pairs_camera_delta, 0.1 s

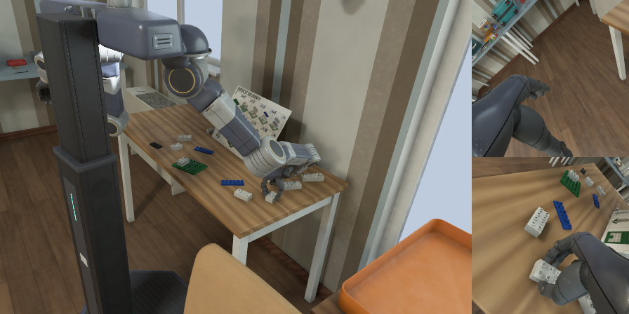R 139 147 1339, -5 88 46, -80 -32 51, 26, tips 15 26 124, 24 66 125, 6 67 125, -10 40 61, -21 40 56. L -709 -202 1372, -5 89 46, 59 40 -70, 96, tips 15 12 123, 21 -106 124, 4 -106 125, -13 -107 122, -28 -104 102. Base. Camera 765, 6 -88 -46

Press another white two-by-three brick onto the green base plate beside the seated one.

R: position x=+0 y=+0 z=+0 grip=-14 thumb thumb_x=+2 thumb_y=+23 thumb_z=-7 index index_x=-1 index_y=-13 index_z=-4 middle middle_x=+0 middle_y=-11 middle_z=-4 ring ring_x=+0 ring_y=+0 ring_z=-3 little little_x=+0 little_y=+0 little_z=-2
